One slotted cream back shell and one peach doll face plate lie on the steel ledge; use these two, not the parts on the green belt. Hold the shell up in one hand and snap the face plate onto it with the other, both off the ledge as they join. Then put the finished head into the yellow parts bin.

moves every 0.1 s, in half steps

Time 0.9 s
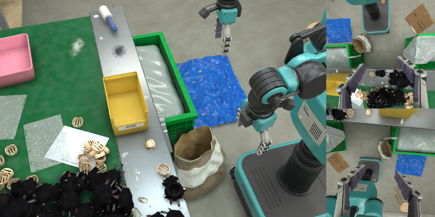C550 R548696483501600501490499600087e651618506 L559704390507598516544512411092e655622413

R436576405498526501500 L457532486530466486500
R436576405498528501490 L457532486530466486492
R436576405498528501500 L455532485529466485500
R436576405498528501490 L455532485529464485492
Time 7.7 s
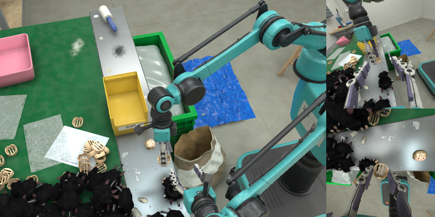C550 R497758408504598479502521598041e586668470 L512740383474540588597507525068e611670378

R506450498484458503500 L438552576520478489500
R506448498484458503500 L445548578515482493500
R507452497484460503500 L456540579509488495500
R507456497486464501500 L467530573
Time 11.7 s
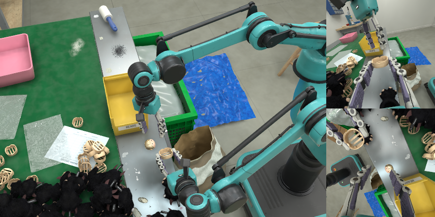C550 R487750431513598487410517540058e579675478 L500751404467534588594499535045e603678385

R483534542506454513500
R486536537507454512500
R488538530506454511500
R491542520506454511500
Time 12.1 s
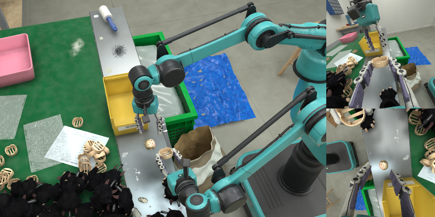C550 R484758438508599494401509511058e578676478 L500751404467534588594499535045e603678385

R494546515506456511500
R498546510506456511500
R499546506506458511500
R500540503505462509500
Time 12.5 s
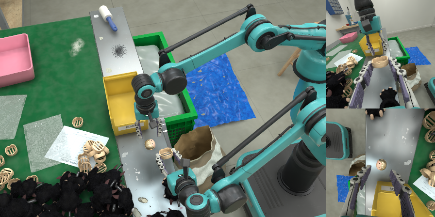C550 R483767439503600498401503485058e578677478 L500751404467534588594499535045e603678385

R501534502503470507500
R501522502502480506500
hold
hold
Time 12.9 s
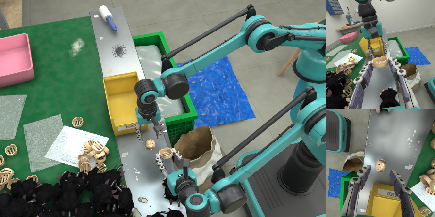C550 R483771439500600500403500474058e579677477 L500751404467534588594499535045e603678385

hold
hold
hold
R501520502
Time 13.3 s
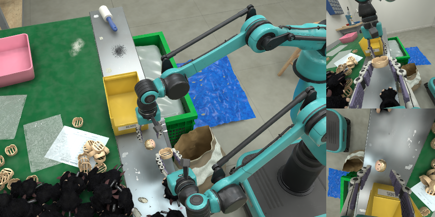C550 R483771439500600500403500474058e579677477 L500751404467534588594499535045e603678385

R501542502500498500500
R500554500
R500550500
R501532502
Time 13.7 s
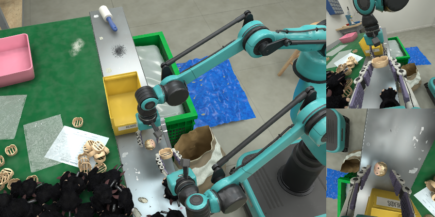C550 R483780439500600500404500473058e577682476 L499751404467534588594499535045e603678385

R501516502
hold
R501500502
hold
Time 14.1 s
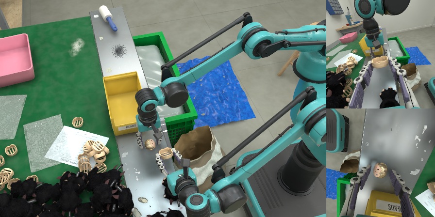C550 R483781439500600500404500473058e577684476 L500751404467534588594499535045e603678385

R501496502500500500460
R501496502500500500460
R503496500500500500460
R503496500500500500460
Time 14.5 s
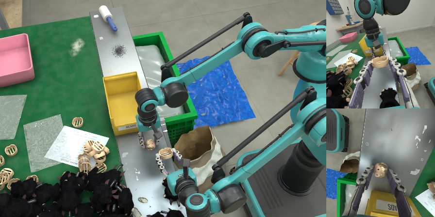C550 R483781439500600500404500473041e577684476 L500751404467534588594499535045e603678385

hold
hold
hold
R501498502
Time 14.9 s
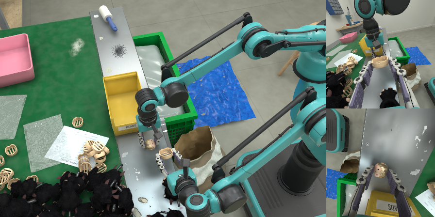C550 R483781439500600500404500473041e577684476 L500751404467534588594499535045e603678385

hold
hold
hold
hold
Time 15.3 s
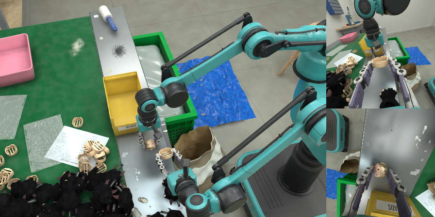C550 R483781439500600500404500473041e577684476 L500751404467534588594499535045e603678385

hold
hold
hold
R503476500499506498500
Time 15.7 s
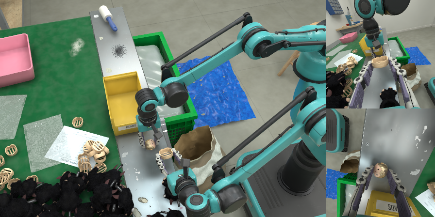C550 R483781439500600500404500473041e577684476 L500751404467534588594499535045e603678385

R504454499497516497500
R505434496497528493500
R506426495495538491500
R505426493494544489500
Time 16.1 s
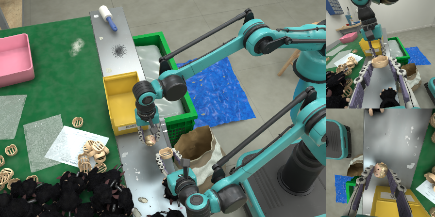C550 R483771438504600498401504490042e577681477 L500751404467534588594499535045e603678385

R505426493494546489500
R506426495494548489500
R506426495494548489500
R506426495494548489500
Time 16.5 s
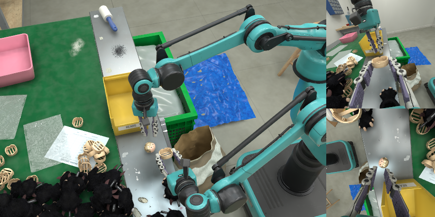C550 R484761437508599493401509514024e578678478 L500751404467534588594499535045e603678385

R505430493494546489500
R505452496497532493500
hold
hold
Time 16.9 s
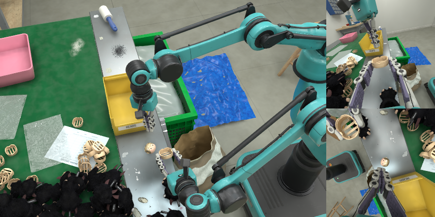C550 R484752436511599489407514534000e578677479 L500751404467534588594499535045e603678385

R503496500
hold
R501506502501500502540
R500530500505502506540
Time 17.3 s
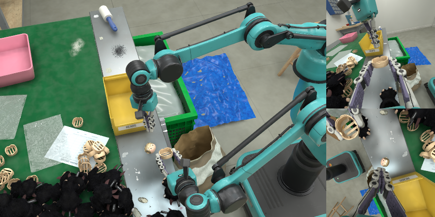C550 R484752436511599489407514534000e578677479 L500751404467534588594499535045e603678385

R499558498509502511540
R497578497514504514540
R496582495514504514540
R496572495513504513500
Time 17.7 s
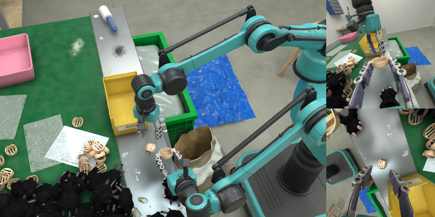C550 R484766435504600496407505537059e578678477 L500751404467534588594499535045e603678385

R497554497509502511500
R500530500
hold
hold
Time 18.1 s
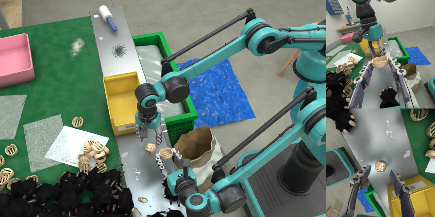C550 R483771435500600500407500538059e579679475 L500751404467534588594499535045e603678386

hold
R501518502
R501540504
R499554506
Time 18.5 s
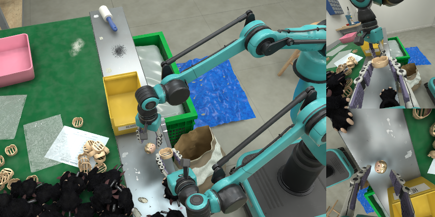C550 R483776435500600500407500538059e578681475 L500751404467534588594499535045e603678385

R499548506
R500532503
R501516502
hold
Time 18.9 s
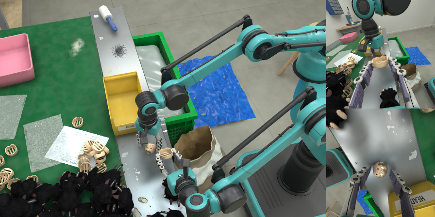C550 R483782436500600500407500538059e577685474 L500751404467534588594499535045e603678385

hold
R501498502500502500460
R501496502500502500460
R501496502500500500460
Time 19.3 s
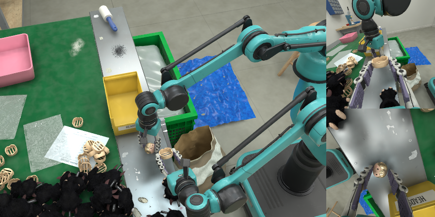C550 R483782436500600500408500539041e577686474 L500751404467534588594499535045e603678385

R503496503500500500460
R503496503500500500490
R501496502500500500490
R501496502500500500490
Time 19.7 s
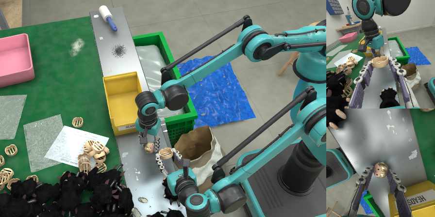C550 R483782436500600500408500538041e577685474 L500751404467534588594499535045e603678385

hold
hold
hold
hold
R504470499499506498500
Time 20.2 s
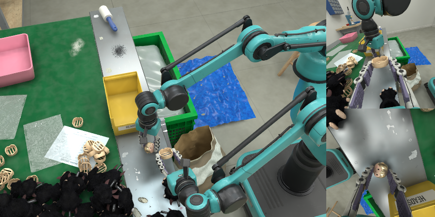C550 R483782436500600500408500538041e577686474 L500751404467534588594499535045e603678385

R505442496496512495500
R506412495492524493500
R508396494488534489500
R507388492487540487500
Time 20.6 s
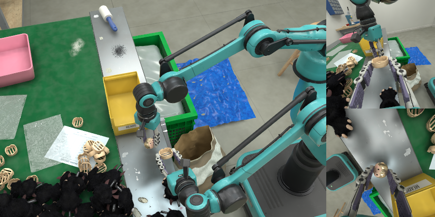C550 R483770435503600496413505549041e578680476 L500751404467534588594499535045e603678385

R508386491486542486500
R511390486484544487500
R517396476484544487500
R525406464484544487500
